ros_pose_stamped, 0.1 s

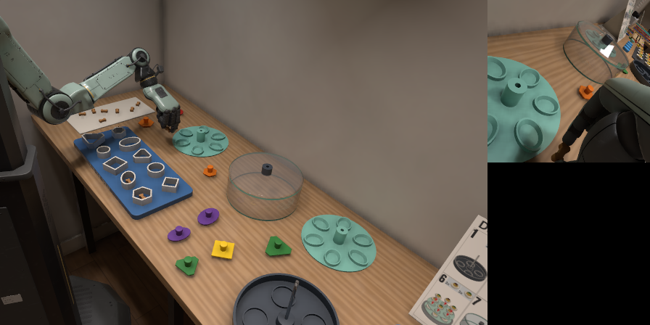R 295 -500 86, 0 0 -100, -80 -60 0, 12, tips 20 34 148, 21 77 150, 8 54 75, -13 51 67. Base. Camera -919 -326 812, 75 -31 -58, -31 -95 10
pose: {position: {x: 0.2953, y: -0.5004, z: 0.0855}, orientation: {x: 0.895, y: -0.445, z: 0.000, w: 0.002}}
gripper: {position: 0.0122}
thumb: {thumb_x: 0.0196, thumb_y: 0.0341, thumb_z: 0.1484}
index: {index_x: 0.0206, index_y: 0.0769, index_z: 0.1501}
middle: {middle_x: 0.0083, middle_y: 0.0539, middle_z: 0.0755}
ring: {ring_x: -0.0134, ring_y: 0.0514, ring_z: 0.0673}
base: {forward: 0.0000, left: 0.0000, turn_left: 0.000}

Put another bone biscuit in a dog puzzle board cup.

pose: {position: {x: 0.2557, y: -0.4679, z: 0.0854}, orientation: {x: 0.892, y: -0.452, z: -0.002, w: 0.005}}
gripper: {position: 0.0000}
thumb: {thumb_x: 0.0204, thumb_y: 0.0436, thumb_z: 0.1459}
index: {index_x: 0.0218, index_y: 0.0680, index_z: 0.1474}
middle: {middle_x: 0.0082, middle_y: 0.0541, middle_z: 0.0761}
ring: {ring_x: -0.0134, ring_y: 0.0506, ring_z: 0.0678}
